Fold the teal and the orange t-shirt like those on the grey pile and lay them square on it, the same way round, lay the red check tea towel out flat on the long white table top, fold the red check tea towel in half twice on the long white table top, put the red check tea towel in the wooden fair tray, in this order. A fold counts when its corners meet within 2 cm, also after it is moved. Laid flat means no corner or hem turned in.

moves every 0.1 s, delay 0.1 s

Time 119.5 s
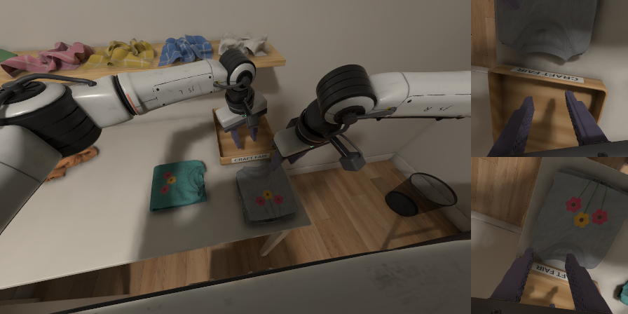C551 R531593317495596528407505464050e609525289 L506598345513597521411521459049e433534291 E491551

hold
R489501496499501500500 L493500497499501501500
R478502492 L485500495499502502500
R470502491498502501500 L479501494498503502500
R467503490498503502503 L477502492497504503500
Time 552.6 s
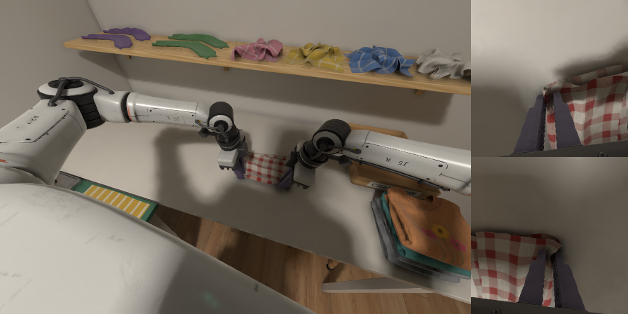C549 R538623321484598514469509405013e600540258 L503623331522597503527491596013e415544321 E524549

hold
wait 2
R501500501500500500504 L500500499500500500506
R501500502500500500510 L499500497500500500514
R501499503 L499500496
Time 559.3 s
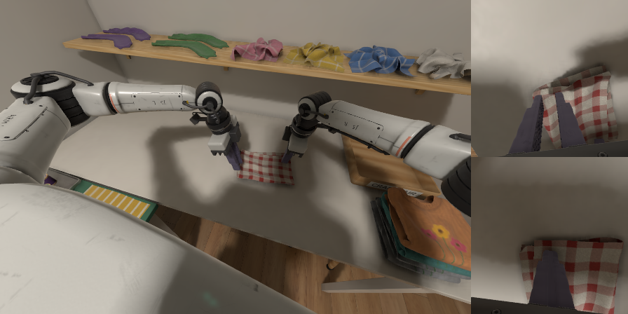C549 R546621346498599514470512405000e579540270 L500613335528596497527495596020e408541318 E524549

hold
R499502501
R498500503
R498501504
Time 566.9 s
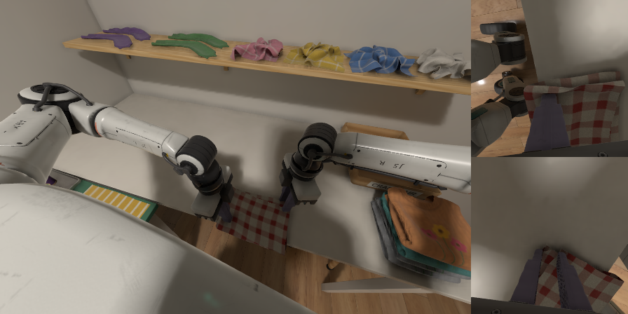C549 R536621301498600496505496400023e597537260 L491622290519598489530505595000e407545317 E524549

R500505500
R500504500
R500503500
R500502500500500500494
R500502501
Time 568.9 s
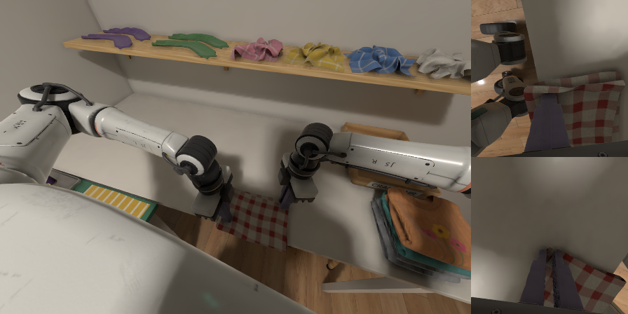C549 R536623302498600494505494400010e595538262 L491622290519598489530505595000e407545318 E524549

hold
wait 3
R500500500
R500498500 L500500500
R500494500 L500497500
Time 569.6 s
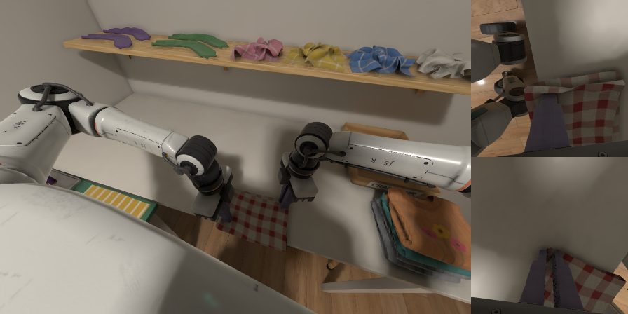C549 R536623302498600493505493400011e595538262 L491622290519598489530505595000e407545317 E524549

R500490500 L500492500
R501485498 L500486500
R501482496500500500504 L500483500500500500510
R498486492501503501500 L500487500500500500507
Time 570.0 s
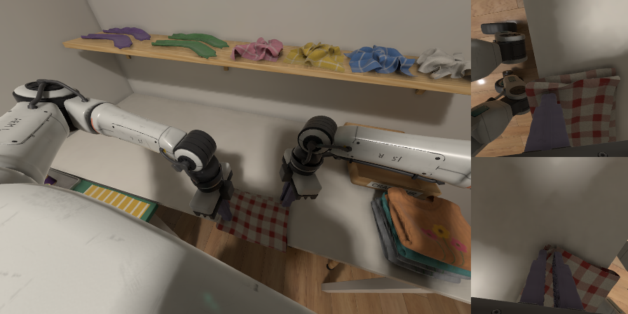C549 R537618302498600493505494400011e596536261 L491618290519598489530505595000e407543317 E524549

R495493489502505503508 L500493500500500500511
R494496486502507505500e512496490 L500496500
R493495483502509505505 L500496500500500500518
R492494481502510506500 L500496500501500500500
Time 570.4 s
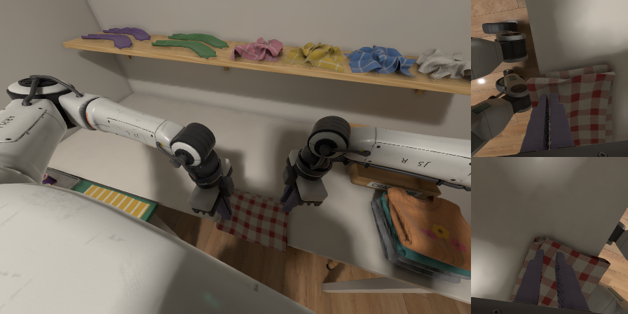C549 R535614297493600497497496400023e600534258 L491615290519598489530505595004e407541318 E524549

R491495480502510506504 L500496500501500500522
R492495481502510506500 L501496500
R492495482502510506500 L500496501500500500504
R493496485502508505500 L500496501
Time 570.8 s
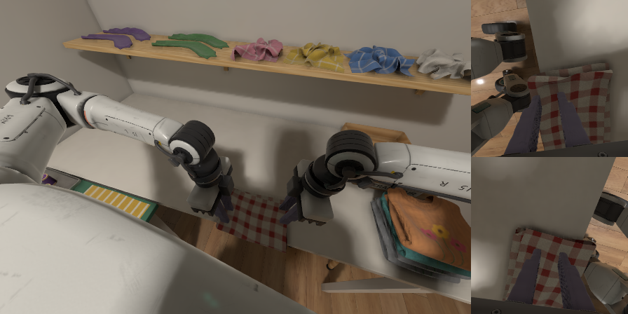C549 R531612288484599502482499402028e606534252 L491613290519598490530504595030e407541318 E524549

R494497488501506504500 L500497500
R496498493
R499499497500501501503
hold
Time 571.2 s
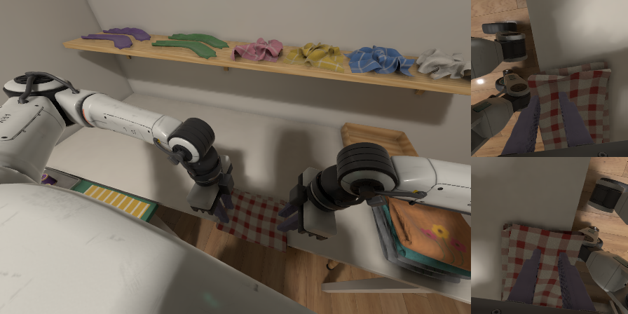C549 R529611284479598505474500403028e610534248 L491612290519598490530504595030e407540318 E524549

hold
hold
hold
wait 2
R502501508500501500496 L502500508501500500496
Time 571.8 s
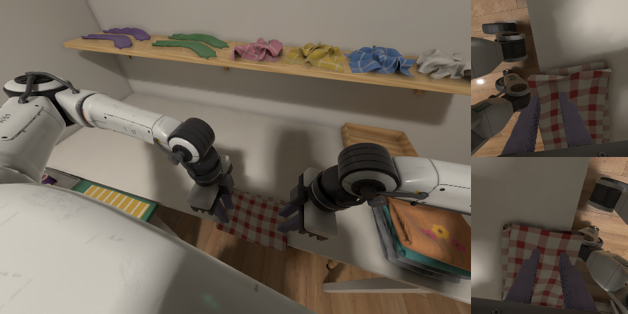C549 R529611284479598505474500403031e610534248 L491612290519598490530504595030e407540318 E524549

R504501517500501500490 L505500515501500500490
R505501522500501501500 L506500520
R506502523501501502484 L507501522501500500484
R506503523501501502500 L508501522
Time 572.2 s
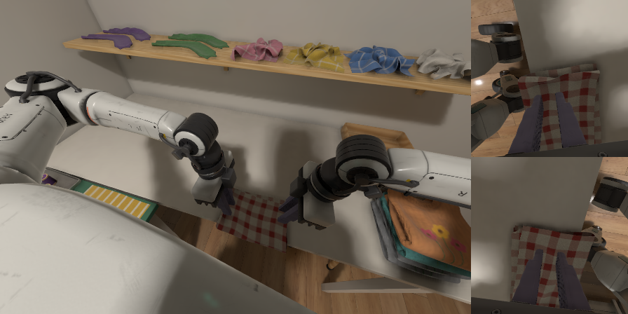C549 R530611290479598505473500404021e609535249 L493612295519598491530503595020e407540318 E524549

R505504523501501502494 L508501521501499501495
R503504521501501502500 L506502519
R503505518501501502500 L506503516501500500500
R502508514501501501500 L505506512502500501500
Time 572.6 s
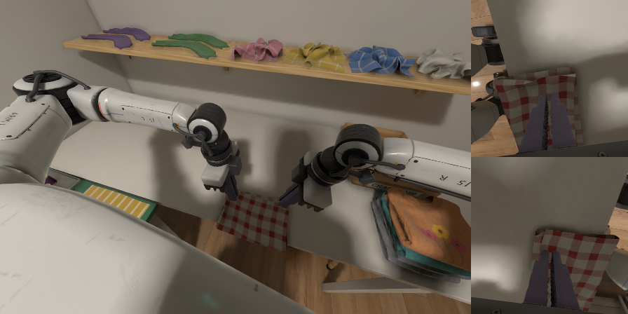C549 R532613299476597507472500404005e608537250 L496613305518598492529503596006e410540319 E524549

R502511511501501501495 L505509510502500502494
R501513508 L504512507e508500503
R500513506 L503512505502500501500e505502502
R500512504500500501500 L501510503e504504501
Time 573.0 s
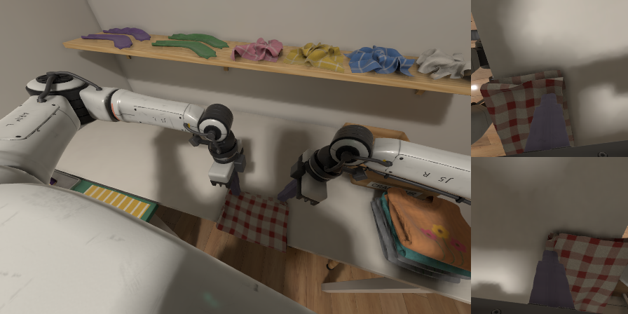C549 R533617305474596508471500404000e607540251 L498617309516598493530501595000e413541320 E524549

R500510502 L501509501e504502501
R501508500 L501508500e502501501
R500506500e500499500 L500506500e501503500
R500505500 L499504500
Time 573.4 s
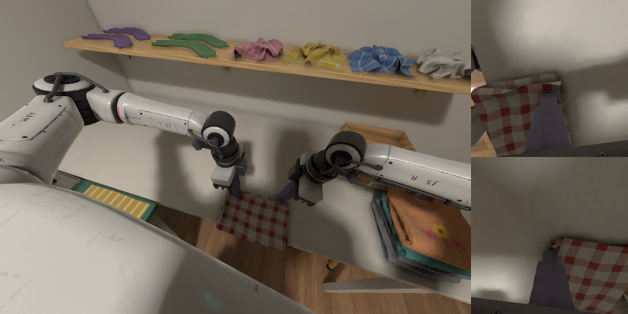C549 R533621306473596508471500404000e606543251 L499620310515599495530500595000e415541321 E524549

R500503500 L499504500
R500503500 L500504500
L500503500
L499502501
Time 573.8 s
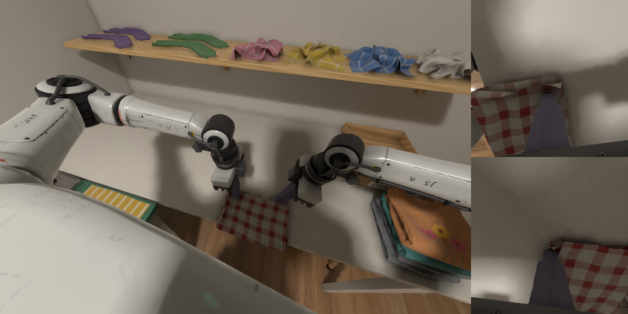C549 R533623306473596508471500404000e606542252 L499622310515599495530500596000e415543321 E524549

L498501501
L496501501
L496501502
L496501502
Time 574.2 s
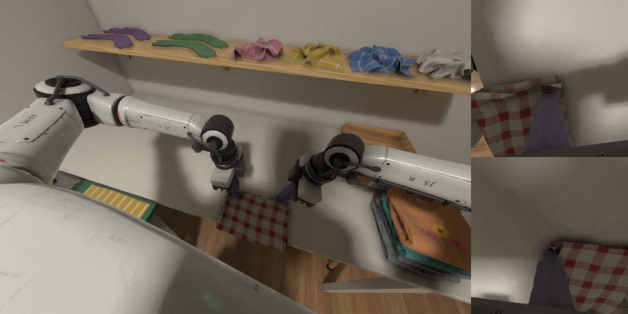C549 R533622306473596508471500404000e606542252 L498622310516599495530500596000e414543321 E524549

L497500502
L498497501
R500500500 L499492501
R500490500 L500485500
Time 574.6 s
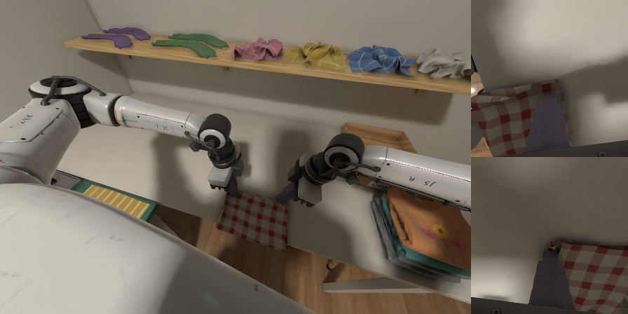C549 R533622306473596508471500404000e606542252 L497622311515599495530500595000e412542320 E524549

R500479499500500500510 L500481499500500500510
R499481494500500500507 L499485495500500500507
R497490488500500499511 L498492491500500499511
R496494483 L498495487
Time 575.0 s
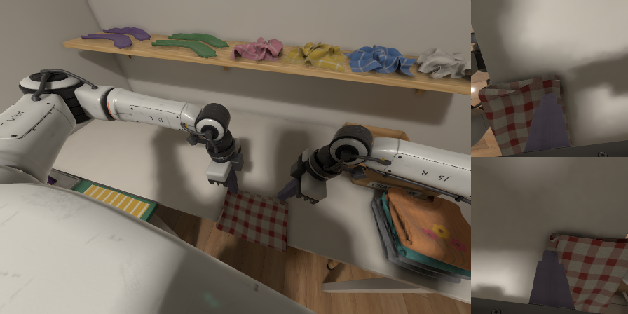C549 R533616305473596508471500404000e607539251 L496615310516599495530500596001e411540320 E524549

R495493480500500498513 L497494485499500498512
R495492478 L496493483499500498500
R494492478499500498507 L495493482499500498522
R495492478 L496493483499500498500
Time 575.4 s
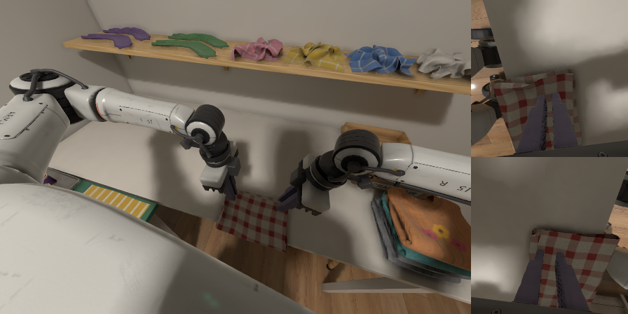C549 R531613296476597508471501404019e609537249 L495613304518598495530500596019e409539319 E524549

R495493479499500499504 L497493484499500498504
R496494482499500499500 L497494486
R496495486 L497496489499500499500
R498497492 L498498494
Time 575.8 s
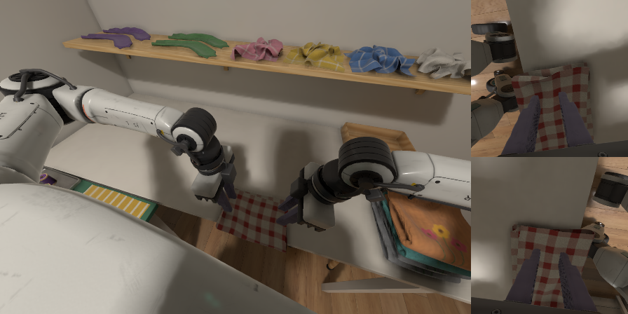C549 R529610287478597507470500404030e610535248 L493610297521598494530500596030e406539318 E524549

hold
L500500500500500500500
L500500500
B499500500
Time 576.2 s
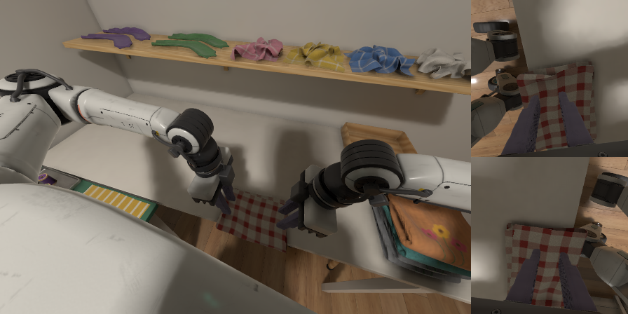C549 R528609285478597507470500404030e610534247 L493609295522597493529500596030e405539317 E524549

B492500503
R500500500500500499500 B479500508
B465500513
B453499517
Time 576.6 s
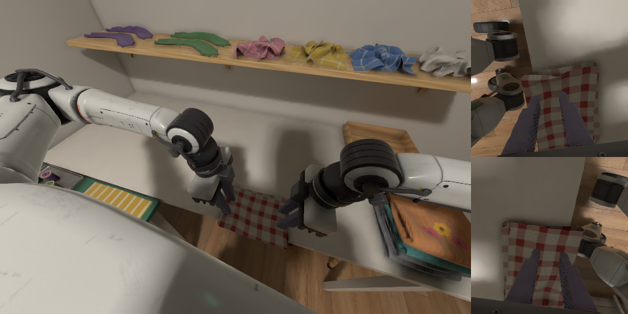C549 R528609285478597506471500404030e610534247 L493609295521597493529500596030e405539316 E524549

B445499520
B441499521
R499500500 B442499520
B447499519
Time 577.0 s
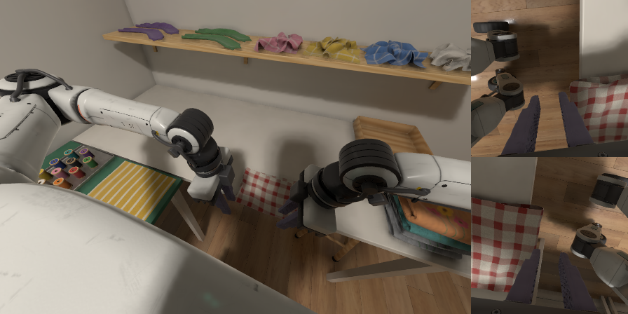C549 R528609285479597507471500404030e610534248 L493609295522597493529500596030e405539317 E524549

B457499516
B469499512
B484500506
L501501501
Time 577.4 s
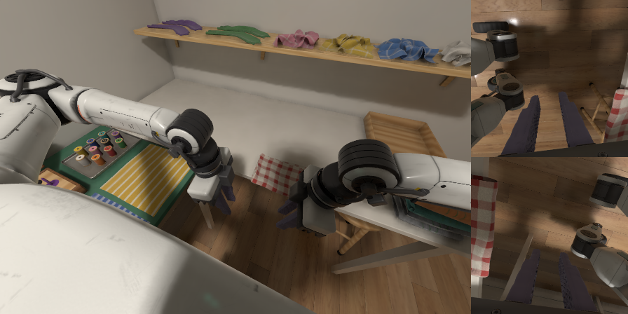C549 R528609286479597507470501404030e610534249 L493609295522597494529500596030e406539318 E524549

hold
hold
hold
hold
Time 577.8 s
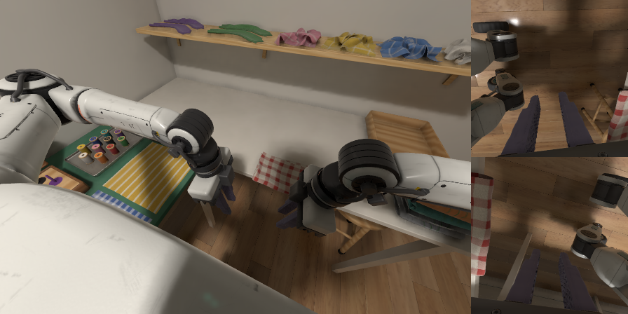C549 R528609285479597507471500404030e610534248 L493609295522597493529500596030e405539317 E524549

hold
R504498503502501499504 L504498504502501499503
R507495505505502498509 L509495509505501498508
R510494507507502497500 L512494513507502498500
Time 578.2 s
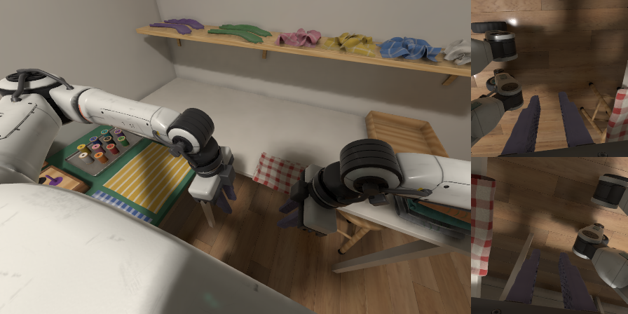C549 R529609286480597509470503405030e610534248 L494609296523597495530498595030e406539317 E524549

R511495509508502497515 L513495515508502498514
R513495510509503496500 L514495516509503497500
R514495511509503496507 L515496517510503496507
R514496512510503496500 L516497517511503496500
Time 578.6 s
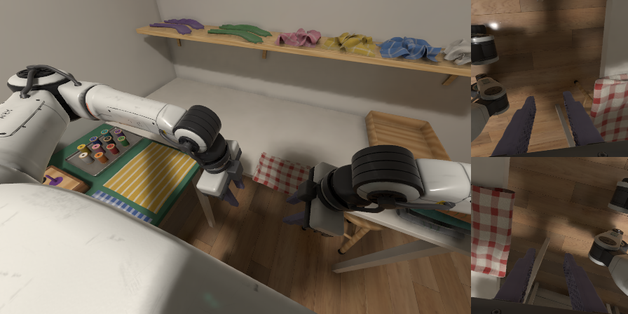C549 R534606290485596522466516407051e612531245 L500606303526596507533484593051e410538319 E524549

R514498513511504495507 L517498518512503496507
R515499513511504495500 L516499518512503496500
R515500514511503495505 L515500517512503496505
R514501513511502495500 L515501517511503496500
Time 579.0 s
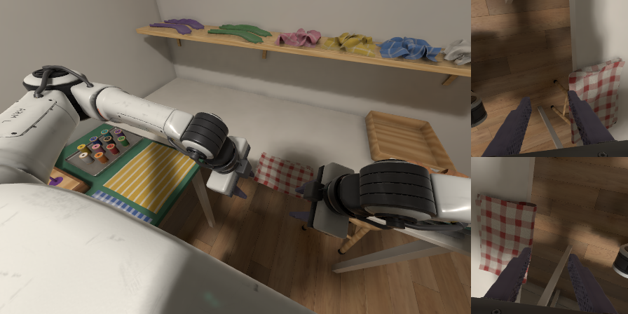C549 R541605296494592538463533413063e614531243 L507606311532592522536467587063e414538321 E524549

R513502513511502495503 L515502516511502496504e509502503
R513505514511501495500 L513505515511500495500
R512508514510500496504e503508497 L513507514511500495503
R511510513509500496500 L511509513510500496500
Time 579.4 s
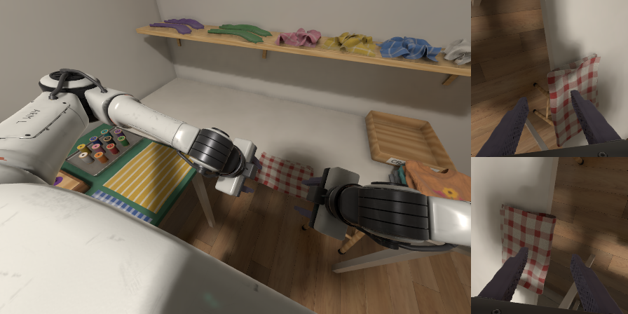C549 R547607302501585553465550421071e615534241 L513607317539585536535450579070e418540322 E524549

R511511512509500496500 L510511512509500496503
R510511511509500496500 L509512511508500496500
R508511510508500497504 L508511510507500497500
R507511509506500497500 L506510508506500497500
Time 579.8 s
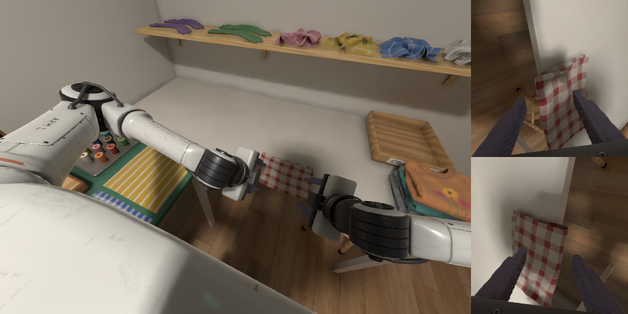C549 R551612307505577564468562428075e616539240 L517612323543577547532438572073e421546322 E524549

R506509507505500497500 L505509506505500497500
R503505504 L503505503503500498500
R501502501501500500500 L500502501501500500503
R500500500
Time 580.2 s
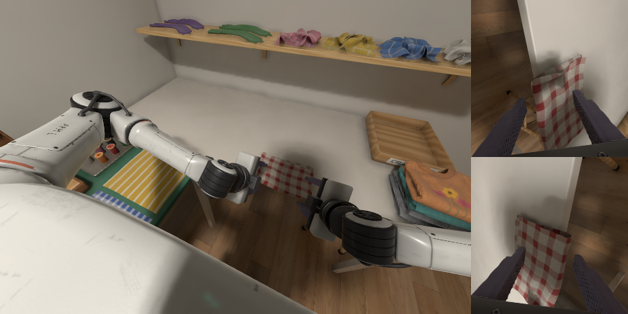C549 R553615310508573568470567432075e615543240 L519615325546573551530433568073e422551322 E524549

L500500500
hold
hold
hold
R501505504 L502504504
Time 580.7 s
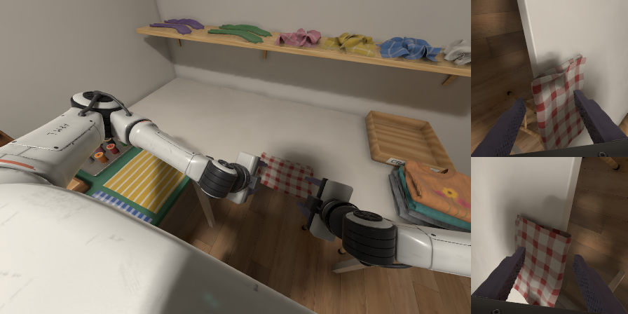C549 R553615310507573568470567432075e616543239 L519615325545573551530433568076e422551322 E524549

R503510507 L503510507
R504512509 L504513509
R504512510e499502502 L504513509
R504512509 L504512510
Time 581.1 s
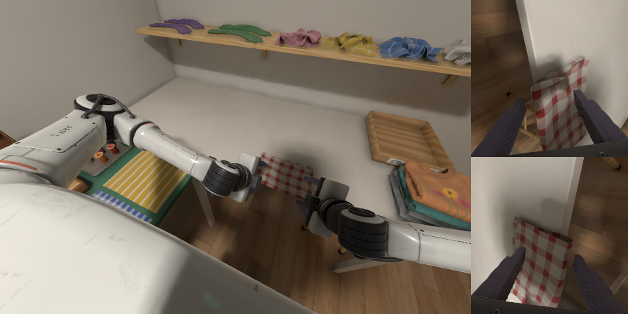C549 R554619313508573568470567432075e615545240 L521619328545573551530433568076e423552321 E524549

R504511509 L504511509
R504509508 L504509507
R503506506500500500496 L503506506500500500495
R501503503 L501502504
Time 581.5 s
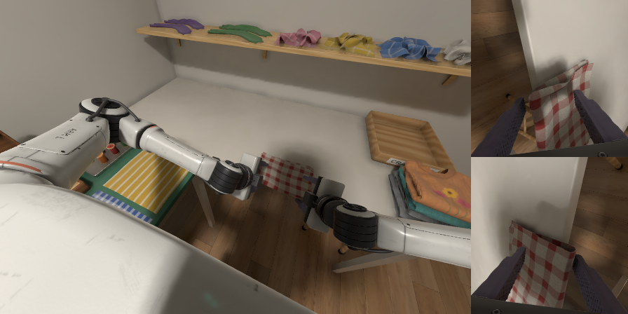C549 R556623317508573568470567432075e614546241 L522624331545573551530433568076e424554321 E524549

R500499501500500500490 L500498501500500500488
R500495500 L499494500
R500492499500500500480 L499492499500500500480
R499491498 L499492498
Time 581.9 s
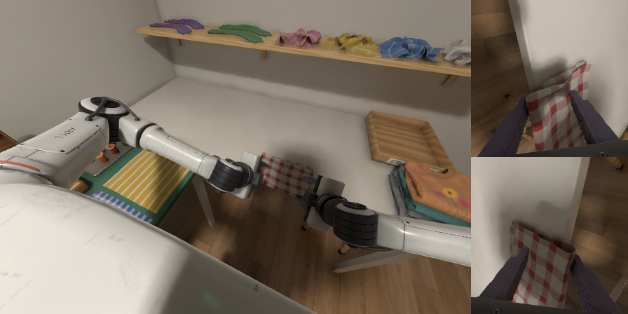C549 R556623317508573568470567432056e614546241 L522622332545573551531433568056e423553321 E524549

R499492498500500500491 L499492498500500500490
R499494497 L499494498
R499496497500500500490 L499496497500500500491e501496501
R498499497 L499499496e501497501
